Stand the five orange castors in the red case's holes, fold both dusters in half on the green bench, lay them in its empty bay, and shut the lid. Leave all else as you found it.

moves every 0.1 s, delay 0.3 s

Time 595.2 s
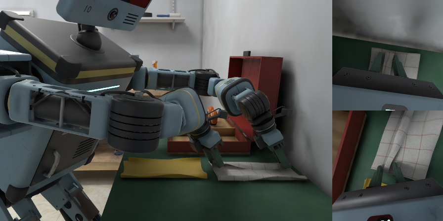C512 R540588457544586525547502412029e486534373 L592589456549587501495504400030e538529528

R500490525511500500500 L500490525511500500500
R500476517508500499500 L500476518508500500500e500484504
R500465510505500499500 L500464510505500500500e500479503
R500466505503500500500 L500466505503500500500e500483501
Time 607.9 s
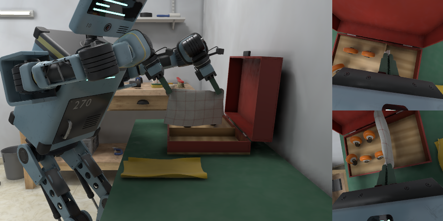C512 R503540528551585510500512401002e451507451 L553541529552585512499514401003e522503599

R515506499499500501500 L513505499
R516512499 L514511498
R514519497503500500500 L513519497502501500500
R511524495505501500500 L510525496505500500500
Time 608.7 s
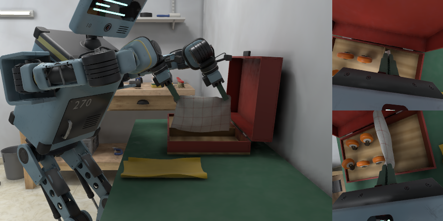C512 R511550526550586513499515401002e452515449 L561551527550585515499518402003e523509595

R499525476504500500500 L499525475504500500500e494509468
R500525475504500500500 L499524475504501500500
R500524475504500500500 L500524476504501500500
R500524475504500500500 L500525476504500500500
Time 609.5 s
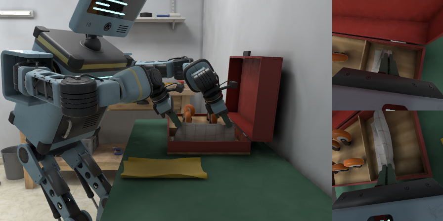C512 R511571508550583523499527404002e440531434 L561572510550583525499530405003e518519571

R500512488502500500500 L500512488
R500508493501500500522 L500508493501501500522
R501503496 L500503497
L500501499500500500500
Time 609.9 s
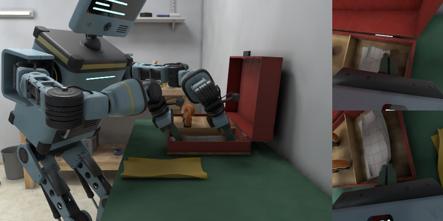C512 R511580499550582527500532405002e432537428 L561581500551581529499534406003e511525558

R500500500
hold
hold
R500495501 L500495500
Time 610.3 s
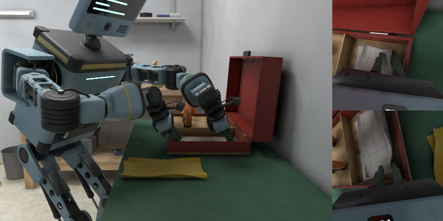C512 R511583497550582528500532405024e430538427 L561583498551581530499535406025e509526555

R500489500 L500489500
R499480499 L499481500
R498473497499499501528 L498475499499499500528
R494470491496497503500 L495471496495497502500
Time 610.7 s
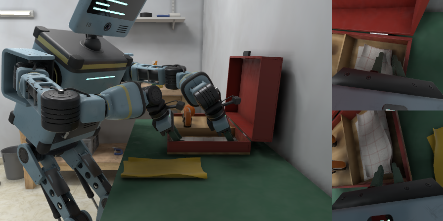C512 R511580497550582528500532405024e431537427 L561581498551581530499535406025e509525555

R489470483492494504500 L491473492491494504500
R482479471487490507500 L486480488487490507500e500486501
R477489462483487510500 L481489484484487509500
R476498461483487510500 L481496482483487510500
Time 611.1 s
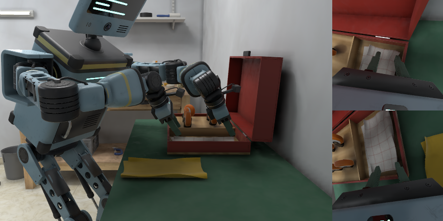C512 R508568493546585525503526404052e430528425 L559569496547584526502528404053e510519556

R478505465485488509500 L482503484484488510500
R483508474488490508500 L487505488489490507500
R489506483492494506500 L492504492493493505500
R495503491 L495503496496497503500
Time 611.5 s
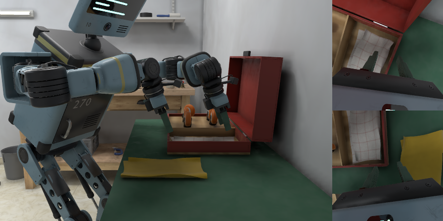C512 R498566477530595511519505402052e425521421 L550567489531594511518506402053e511518557

R499501497499499501500
hold
hold
B500499499
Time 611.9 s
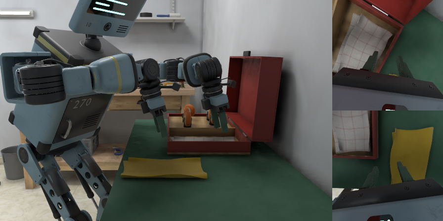C512 R495567472524597506525499403052e424520420 L548568487526596507525500403053e511520557

B502497490
B506492473
B509486456
B511482444
B512481440
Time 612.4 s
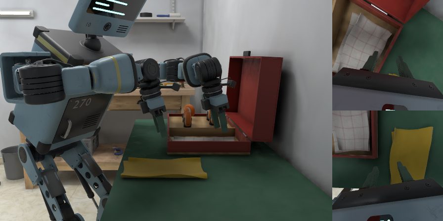C512 R494567471524597505524499403052e423520420 L547568485526596506523500403053e511520556

B511483444
L501500501 B508487456
B505492472
hold
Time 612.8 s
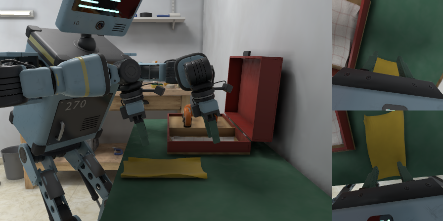C512 R480568447525597501509499400052e401520408 L534568453526596502508500400053e510520529

hold
hold
hold
hold
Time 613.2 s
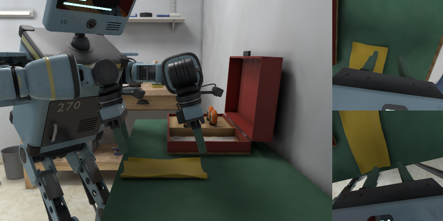C512 R470568435525597499500499400052e388520404 L524568435527596500498501400053e507520513

hold
hold
R500507500 L500508500
R499517499 L500517500501499500500
